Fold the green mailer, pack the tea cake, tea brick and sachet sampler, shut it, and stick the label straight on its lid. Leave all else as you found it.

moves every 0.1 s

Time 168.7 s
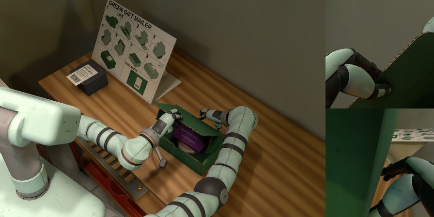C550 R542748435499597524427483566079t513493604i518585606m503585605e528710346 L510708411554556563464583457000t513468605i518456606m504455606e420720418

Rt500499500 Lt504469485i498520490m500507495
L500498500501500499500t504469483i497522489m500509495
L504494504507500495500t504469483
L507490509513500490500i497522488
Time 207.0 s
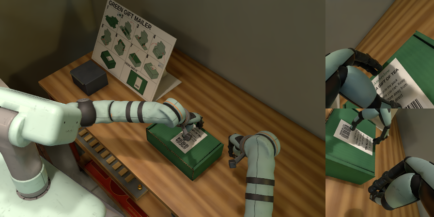C550 R554728389500600500476500597000t512535603i519542605m503541605e546713303 L523738420500600500427500432062t513498604i518424605m503423605e433707417

Rm501500500
Rm501499500
L497498500
hold
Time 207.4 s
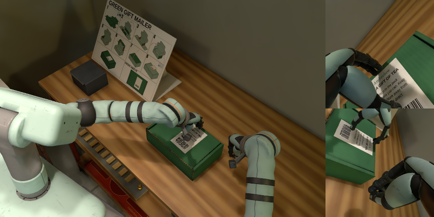C550 R554728389500600500476500597000t512535603i519542605m504541605e546713303 L523738420500600500427500432062t513498604i518424605m503423605e433707417

Rt500502500i499498500
hold
hold
L493505495501502499500
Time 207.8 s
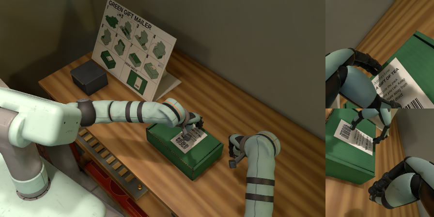C550 R554728389500600500476500597000t511535604i518541605m504541605e546713303 L523738419500600501426500432062t513498604i518424605m503423605e433707417

L489512491502504498500
R498498501 L491512494
L496509498
R499499500 L498507499
